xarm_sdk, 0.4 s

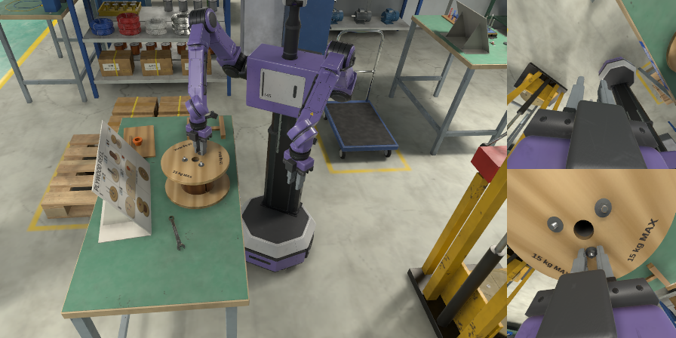R 455 -229 1025, 0 0 -100, -11 -99 0, 21. L 572 213 1114, 0 0 -100, -44 -90 0, 28. Base. Camera 1500 407 1981, -71 -27 -66, -38 92 3
right.set_servo_cartesian([454.9, -229.3, 1025.4, -180.0, 0.1, -6.5])
right.set_gripper_position(191)
left.set_servo_cartesian([572.4, 212.8, 1113.8, -179.8, 0.0, -26.0])
left.set_gripper_position(256)
base.move(0.0, 0.0, 0.0)

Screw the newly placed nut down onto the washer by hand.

right.set_servo_cartesian([455.8, -229.3, 1025.6, -179.9, 0.2, 55.8])
left.set_servo_cartesian([572.5, 212.8, 1113.9, -179.8, 0.0, -26.0])
